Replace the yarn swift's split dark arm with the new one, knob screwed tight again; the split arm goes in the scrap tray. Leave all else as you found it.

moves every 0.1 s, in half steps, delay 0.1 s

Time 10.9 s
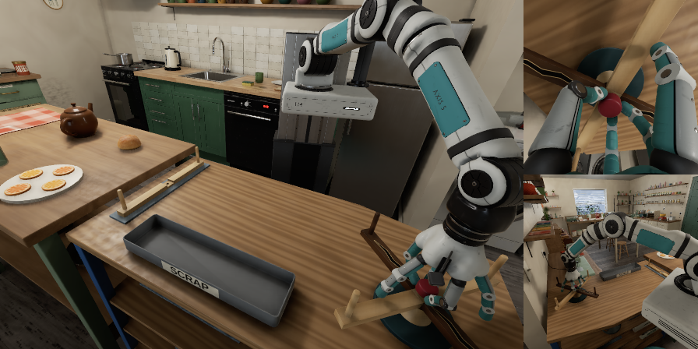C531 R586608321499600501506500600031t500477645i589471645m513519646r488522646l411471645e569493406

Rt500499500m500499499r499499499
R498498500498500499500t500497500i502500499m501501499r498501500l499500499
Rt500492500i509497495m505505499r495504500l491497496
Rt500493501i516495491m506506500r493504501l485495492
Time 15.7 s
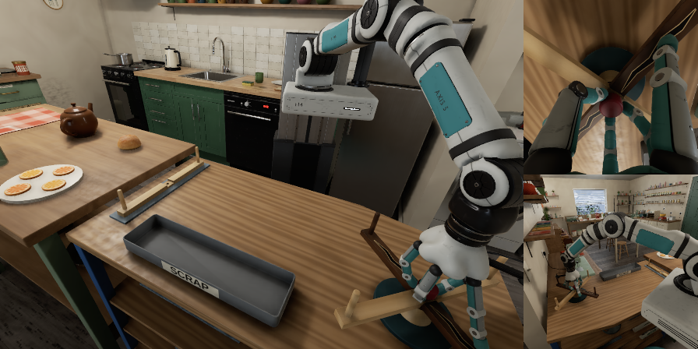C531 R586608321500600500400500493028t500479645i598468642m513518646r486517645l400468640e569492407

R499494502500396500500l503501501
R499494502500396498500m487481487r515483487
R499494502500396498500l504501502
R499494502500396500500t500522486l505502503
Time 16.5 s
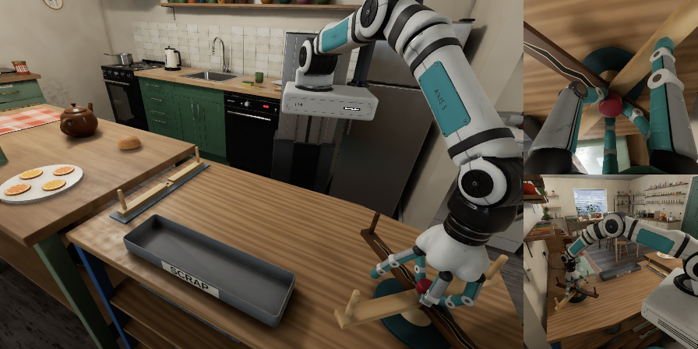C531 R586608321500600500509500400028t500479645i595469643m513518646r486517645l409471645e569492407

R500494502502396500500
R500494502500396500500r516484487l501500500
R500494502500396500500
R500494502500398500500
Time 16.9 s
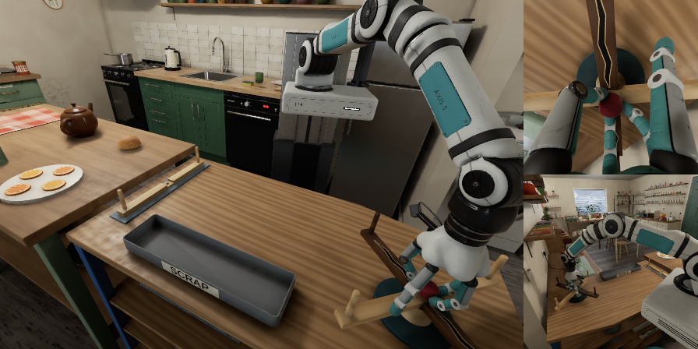C531 R586608321500600500578501437028t500479645i595469643m513518646r486517645l411471645e569492407

R500494502500398498500
R500494502500396498500
R500494502500396500500
R501494504500396500500
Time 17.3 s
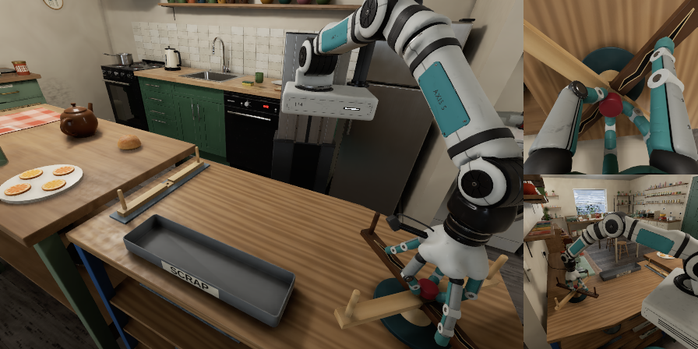C531 R586608321500600500599500510028t500479645i595469643m513518646r487517645l411471645e568492407

R501494504500396500500
R501494504500396500500
R501494504500396500500t500516491i503499498m491488492r511490493
R499494504500396500500t500504498i501500500m498497498r502497498
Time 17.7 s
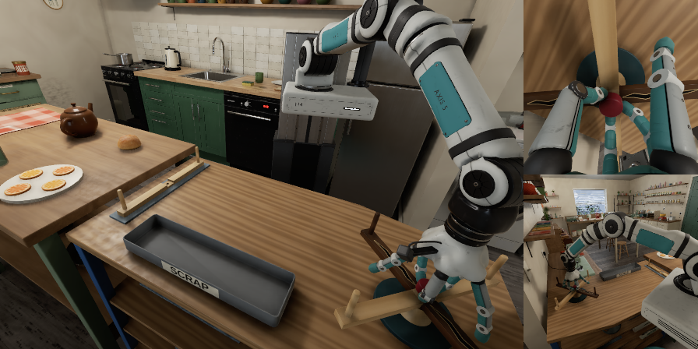C531 R586608321500600500562500578027t500479645i595469643m514518646r487517645l411471645e569492407

R499494504500406500500t500499500m500501500r499500500
R499494504500444500500r499500500
Rt500500499r500501500
Rt500500499i499500500m500500499
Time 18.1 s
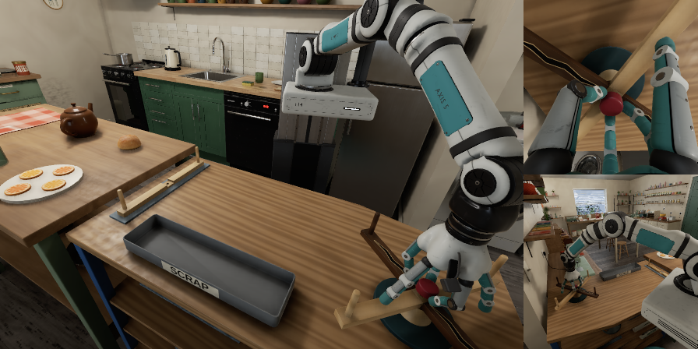C531 R586607321499600500503500600032t500476646i595469643m515520646r485518646l411471645e569492407

Rt500497500i503499498m502503500r498504500l496499498
R499498502t500493500i509497494m505506500r496506500l489496494
Rt500492501i512496492m504506501r496506501l487496492
Rt500495501i512496491l484495490
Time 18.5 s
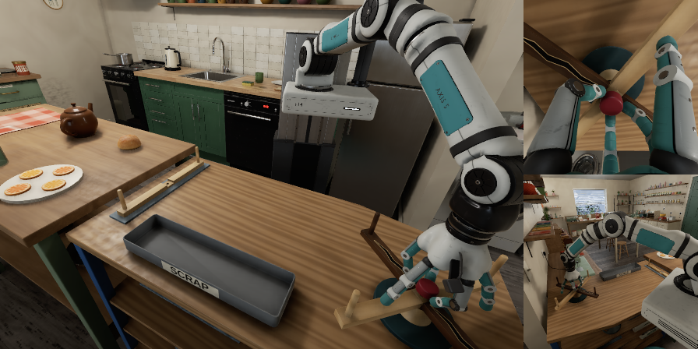C531 R587607321499600500503500600041t500471645i601467640m518523646r483522646l405469642e569492407

R499498502500510498500i508497493l487496491
R499498502500548498500i507498494l490497492
R497498503500584500500r500501500
R497498503500600500500i503499497l497499497
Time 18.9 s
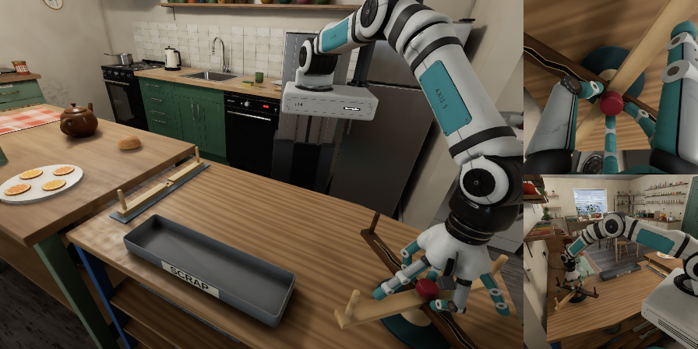C531 R587607321500600500519500598048t500468646i610464632m519526647r481525647l391465632e569492407

R499496502500604500500
R499496502500604500500l499499499
R499498502500602500500i502499498
R499498502500602500500
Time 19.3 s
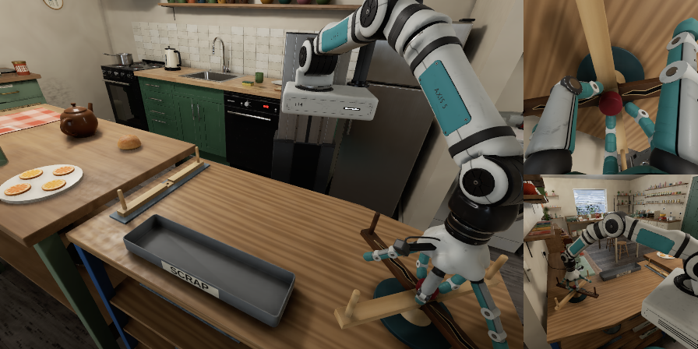C531 R586607321500600500582500557048t500468646i611464631m519526647r482526647l388464629e568492407

R499498502500604500500
R499496502500604500500i501500499
R499496502500604500500
R499498502500604500500
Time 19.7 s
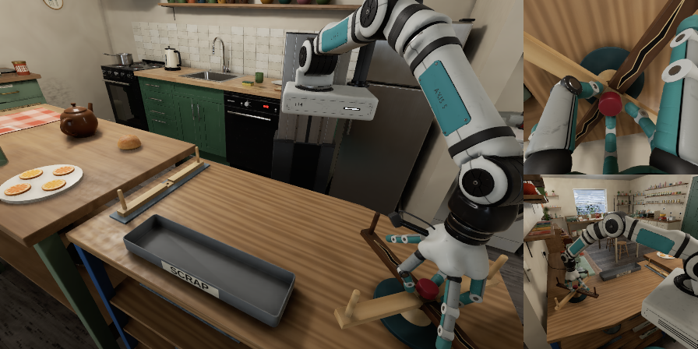C531 R586607321500600500598500481048t500468646i613463629m519526647r481526647l388463629e568492407

R499498502500602500500
R499498502500602500500
R499498502500604500500i502499498
R499498502500604500500
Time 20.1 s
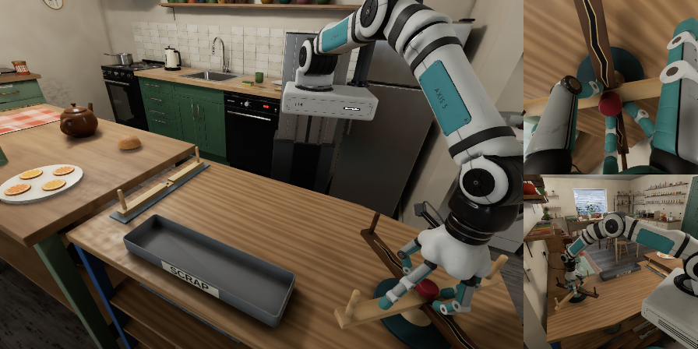C531 R586607321500600500556500417048t500468646i611464631m519526647r481526647l388463629e568492407

R499496502500602500500
R499496502500602500500i501500499
R499498502500604500500
R499498502500604500500
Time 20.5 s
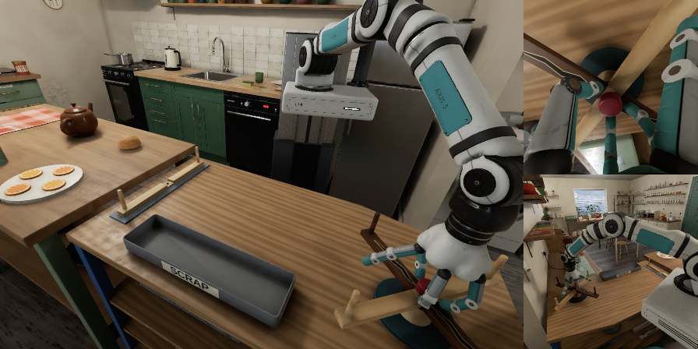C531 R586607321500600500470500405048t500468646i612463629m519526647r482526647l388463629e569492407

R499498502500604500500
R499498502500604500500
R497498505500602500500
R497496503498602500500
